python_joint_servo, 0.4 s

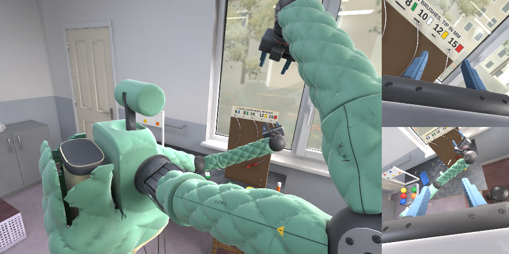R joints 26 113 33 118 139 -73 -151, 413 -359 858, 61 49 -62, 41 -87 -29, 63. L joints 62 -9 -52 84 -57 -102 -98, 881 -148 512, 77 62 14, 50 -73 47, 66. Torso joints 713. Base. Camera -242 -719 856, 62 72 -30, 77 -64 4
right.servo_j([0.455, 1.972, 0.582, 2.051, 2.422, -1.276, -2.627])
right.gripper.move(0.063)
left.servo_j([1.077, -0.162, -0.905, 1.470, -1.000, -1.778, -1.716])
left.gripper.move(0.066)
torso.move(0.713)
base.move(0.000, 0.000, 0.000)

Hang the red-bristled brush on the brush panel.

right.servo_j([0.453, 1.974, 0.583, 2.051, 2.423, -1.274, -2.626])
right.gripper.move(0.090)
left.servo_j([1.069, -0.184, -0.946, 1.552, -1.036, -1.865, -1.775])
left.gripper.move(0.090)
